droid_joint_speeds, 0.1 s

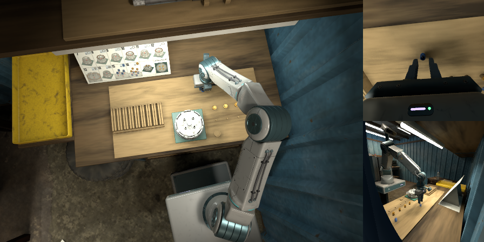R joints 30 50 33 92 -34 49 23, 617 -70 65, 0 0 -100, -10 -100 0, 26. Torso joints 565. Base. Camera 284 122 1128, 18 -5 -98, -23 -97 0

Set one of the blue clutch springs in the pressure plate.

[-0.09, 0.17, -0.09, -0.08, -0.06, -0.10, 0.03, 0.76, -0.001, 0.000, 0.000, 0.00]
